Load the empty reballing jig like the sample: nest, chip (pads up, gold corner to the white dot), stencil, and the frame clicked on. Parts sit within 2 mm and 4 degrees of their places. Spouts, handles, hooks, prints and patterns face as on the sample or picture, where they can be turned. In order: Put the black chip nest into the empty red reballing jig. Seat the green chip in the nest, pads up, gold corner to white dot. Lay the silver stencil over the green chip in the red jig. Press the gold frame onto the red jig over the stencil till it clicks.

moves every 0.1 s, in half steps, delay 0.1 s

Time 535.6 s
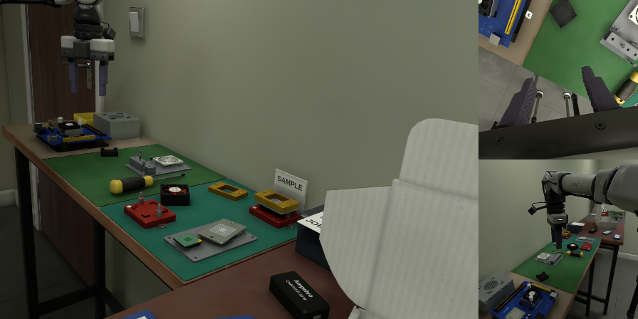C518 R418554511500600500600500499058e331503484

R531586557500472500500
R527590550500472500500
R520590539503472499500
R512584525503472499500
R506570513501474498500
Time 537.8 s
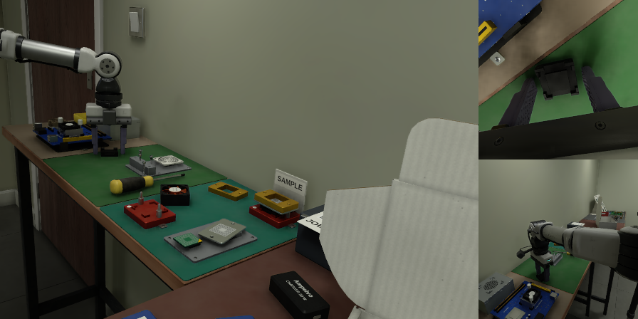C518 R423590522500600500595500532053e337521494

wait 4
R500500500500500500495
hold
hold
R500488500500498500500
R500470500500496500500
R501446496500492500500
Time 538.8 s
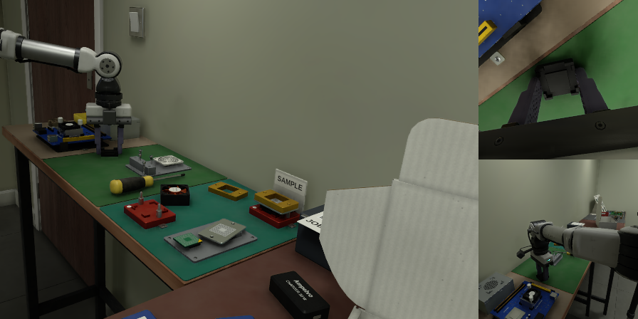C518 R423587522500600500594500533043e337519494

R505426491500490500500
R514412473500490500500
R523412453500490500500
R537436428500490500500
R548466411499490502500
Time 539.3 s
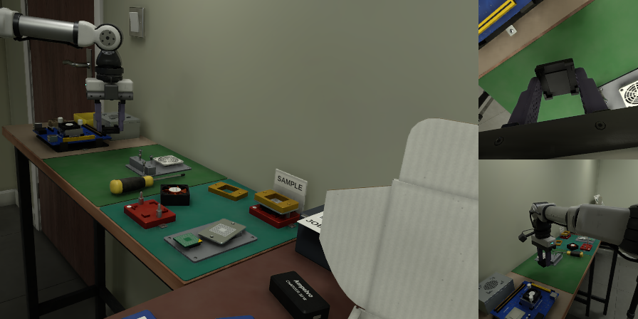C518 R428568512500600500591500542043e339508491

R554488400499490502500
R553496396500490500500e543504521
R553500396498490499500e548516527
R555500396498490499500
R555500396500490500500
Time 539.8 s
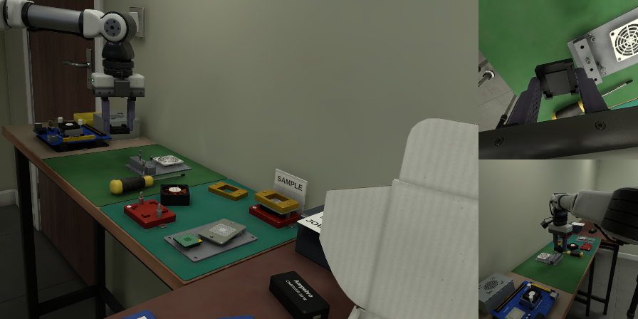C518 R441566486499600500587500550043e351506496

R555500394500490500500e578506525
R553500396498490499500e587512524
R552502397498490499500e592498515
R555502396500490500500e604496511
R555504394500490500500e611512511
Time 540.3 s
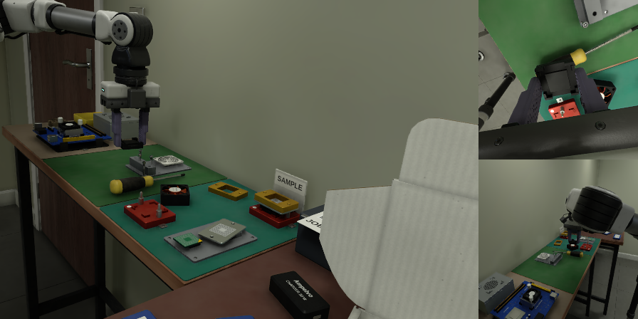C518 R453566462499600500583500556043e375505500

R554512398498490499500e614508499
R551520401498490499500e610496487
R546532410498490499500
R539544425500490500500
R525546453500492500500
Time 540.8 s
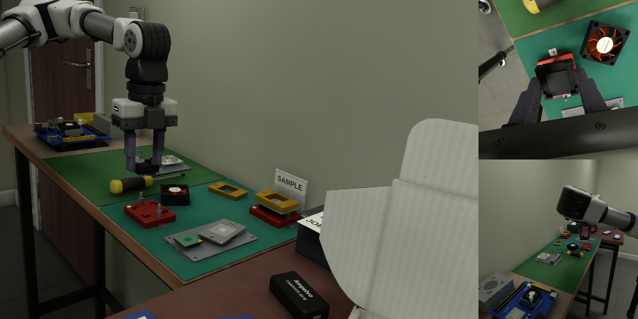C518 R466572436499600500577501563043e402505497

R512538477499494497500
R503522492
hold
hold
hold
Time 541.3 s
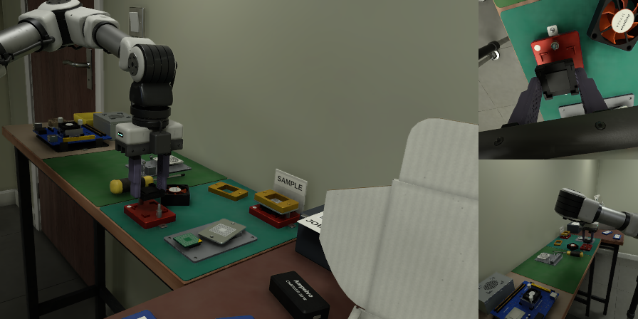C518 R468578432500600500575500566043e406507496

R503516503502498501500
R504530506
R503534503
R499530502
R500522500
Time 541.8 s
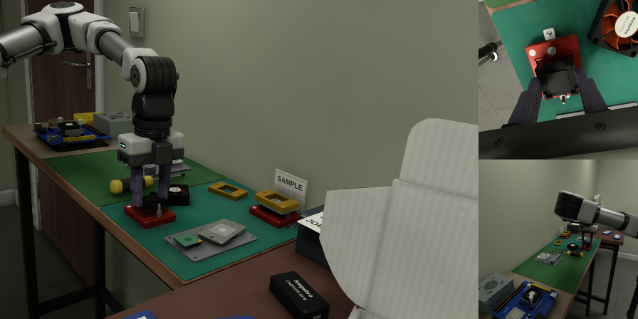C518 R469585433500600501574500567043e408509497

R500516500
R500508500
hold
hold
R500502500500500500511
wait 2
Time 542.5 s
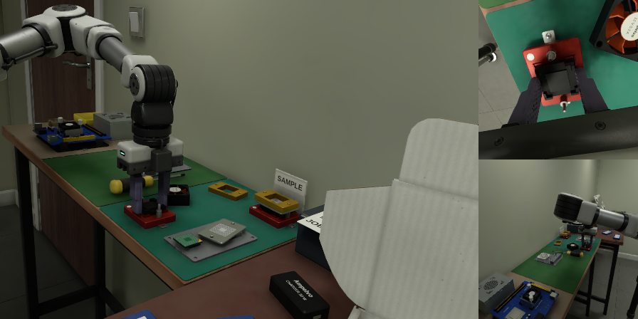C518 R469586433500600501574500567043e408510497

hold
hold
hold
R500492500
R500480500
R503466497500500500484
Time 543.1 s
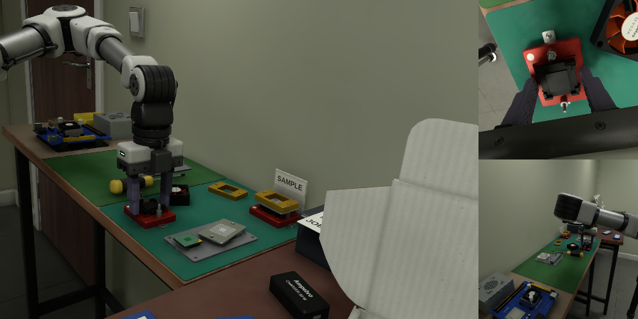C518 R469586433500600501574500567054e408510497

R509456493
R524460474
R543470449
R561480426
R574488415
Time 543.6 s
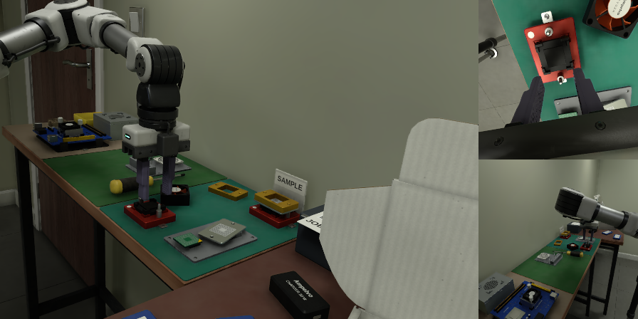C518 R475577425500600501574500567038e418505491

R574498413
R570504419
R556510435
R538516456
R521516476498500499500
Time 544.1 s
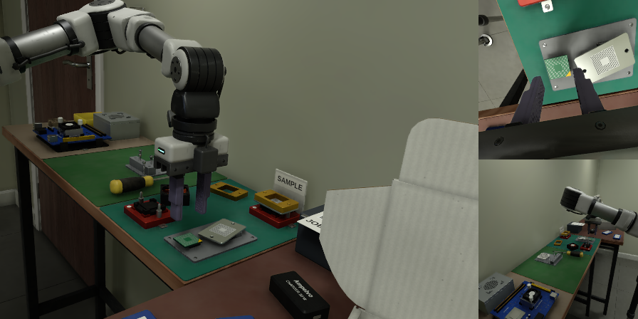C518 R492577405500600501574500567038e439507476

hold
hold
hold
R493502508
R483508518
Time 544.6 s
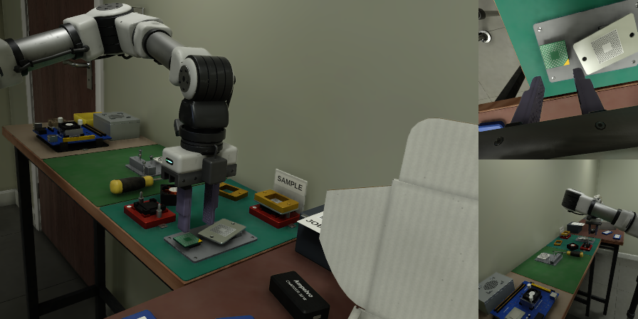C518 R493579404500600500574500567038e439508476

R472516531
R466522537
R473528529
R484530516
R494528504
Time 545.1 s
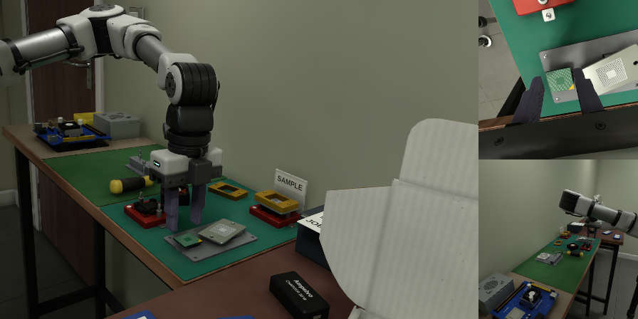C518 R487584411500600500574500567038e433510482

R497522501
R504512495
R510504491
R513500487
R513500487
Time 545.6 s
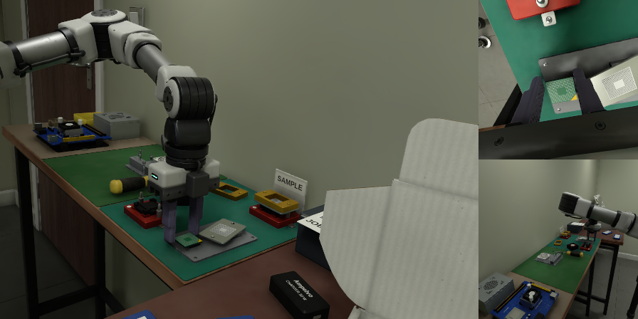C518 R488587410500600500574500567038e436511481

R511500487
R510500489
R507500492
hold
hold
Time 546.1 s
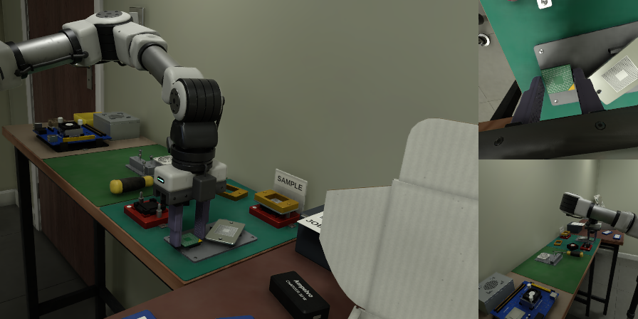C518 R490587407500600500574500567038e438511479

R500500500500500500493
hold
hold
hold
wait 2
R500488500500500500496
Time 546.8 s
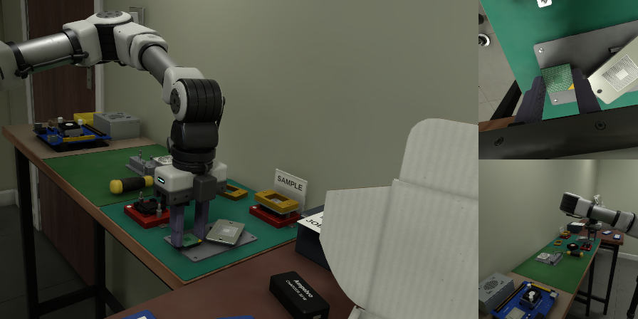C518 R490587407500600500574500567034e438511479

R499472504500502500500
R491454514500510500500
R479446524500518500500
R462454542500528500500
R451470557500536500500
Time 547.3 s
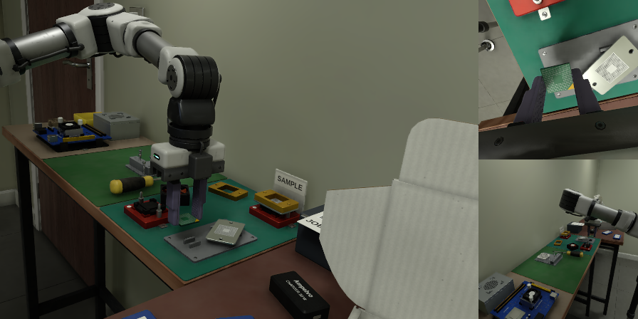C518 R485576413500600500584500555034e431507483

R446486566501540498500
R443498567500542500500
R444504565502542501500
R449510563502540501500
R460514548500540500500
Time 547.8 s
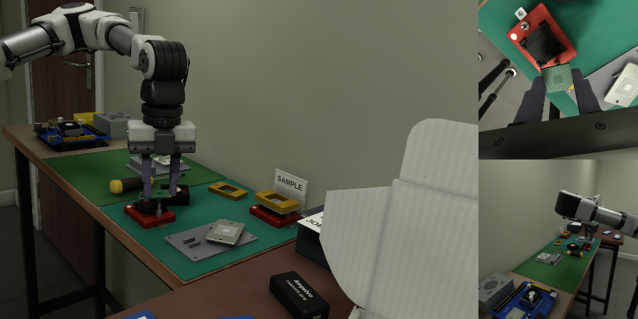C518 R472576429501600501597499525034e411509495

R474518531500544500500
R488512515502558501500
R496506505502574501500
R500500500502590501500
R500500500500602500500
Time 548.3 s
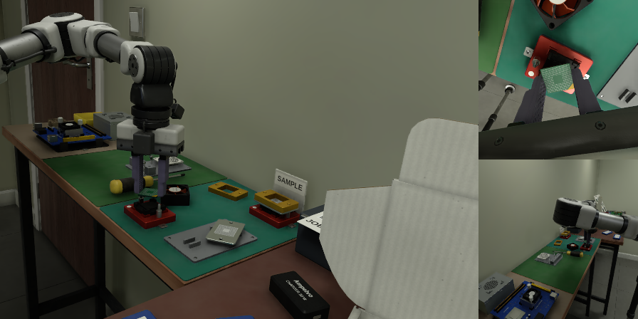C518 R469579433501600501595500468034e406515499

R500500500500608500500
R500500500503610499500
R501500498503612499500
R500500500502612501500
R500500500502610501500
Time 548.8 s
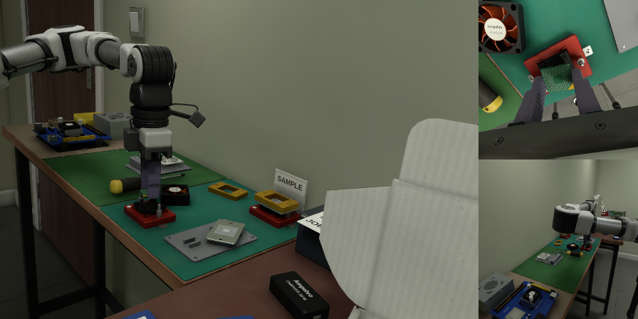C518 R469579433501600500518500402034e407522500

R500500500502610501500
R501500498502610501500
R500500500500604500500
R500500500500578500500
R500500500500548500500
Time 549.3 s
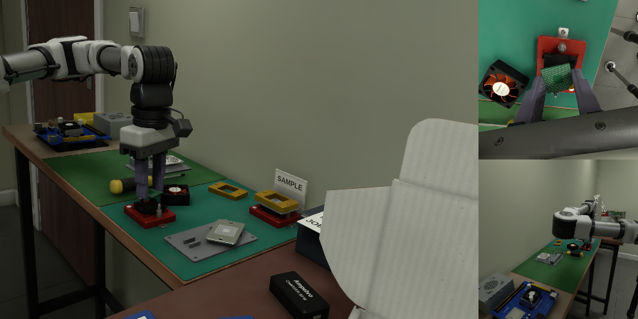C518 R469579433501600500443500418034e408527500

R500500500502532501500
R500500500501526498500e509548499
R500500500501520498500e516600497
R499500502500510500500e517590493
Re508538496
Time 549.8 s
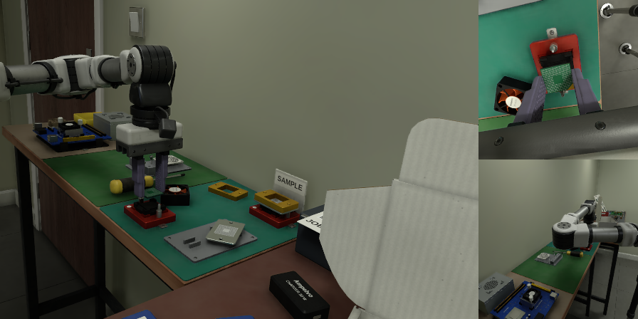C518 R469579433501600500427501432034e410541500

R500500500
hold
R500504500500502500500e503512497
R500512500e507544492
R498520499e503558492
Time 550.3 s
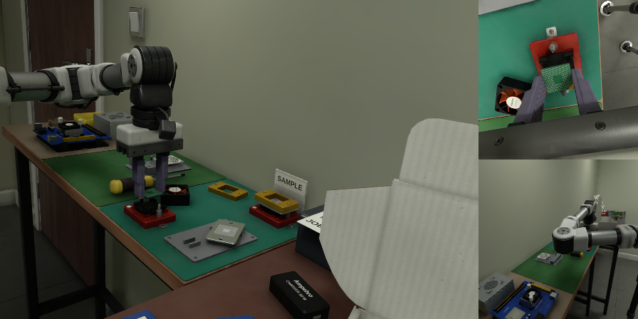C518 R469580433501600501426501432034e411545499

R498520499499498502500e499524497
R497512501e494488504
Re494480506
hold
hold
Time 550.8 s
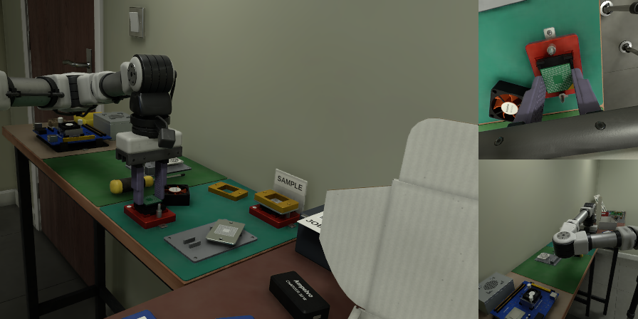C518 R468582433500600500427500432034e410546499

hold
R500490500e502484501
R502484501e501472503
R502490501e499480502
R500504500
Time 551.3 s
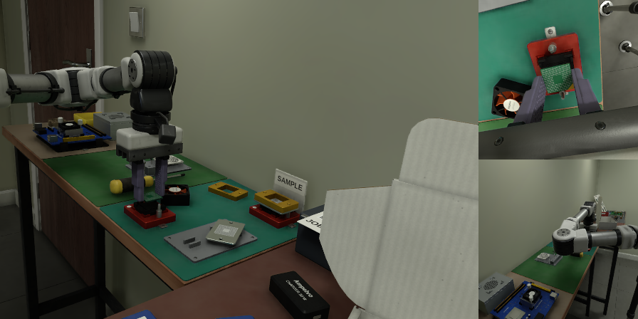C518 R469580433500600500427500432034e410543499

R500512500
R500512500
R500506500
hold
hold
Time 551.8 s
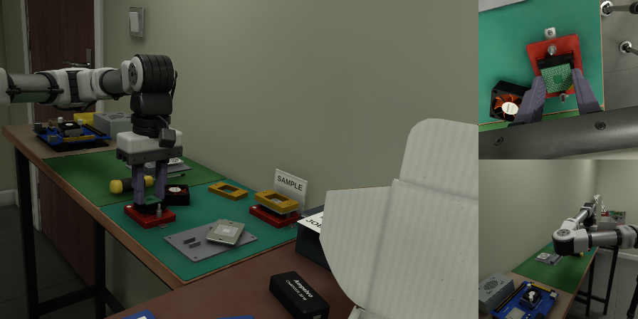C518 R468582433500600500427500432034e410544499

R500506500e501514498
R501510498e503520497
R501512498e500506500
R500510500e494490504
R497506501
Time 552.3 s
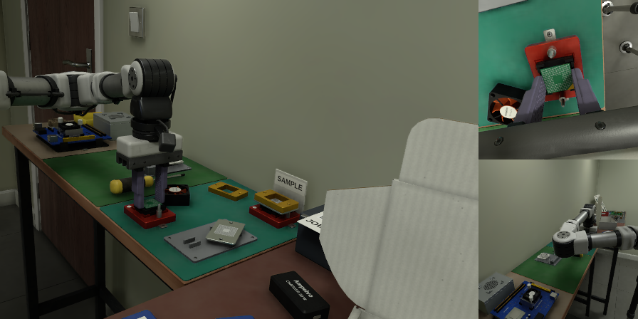C518 R469584433500600500427500432034e410545499

hold
hold
R500500500500500500500
hold
hold
hold
R500500500500500500511
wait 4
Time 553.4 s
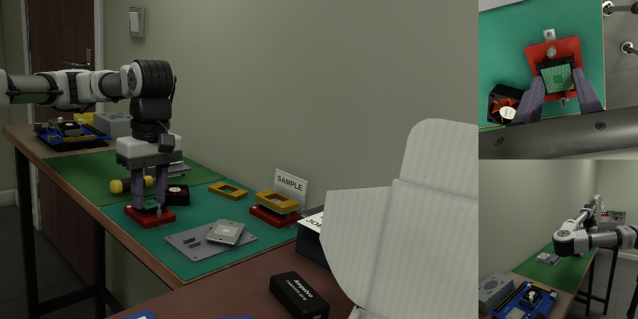C518 R468585433501600500427501432045e410545499

R500490500e499478502
R500478500499498502540e499454504
R510468497499492502540e508448501
R525464490500484500535
R554470478500474500500
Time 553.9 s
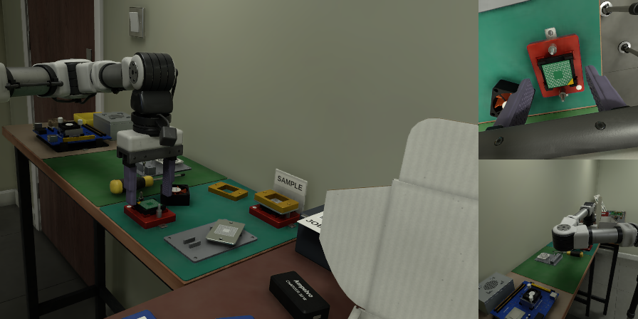C518 R470580432500600500429500429081e412536499

R583478469500466500500
R600490461500462500500
R608496457500460500500
R605500460500460500500
R595506463500460500500
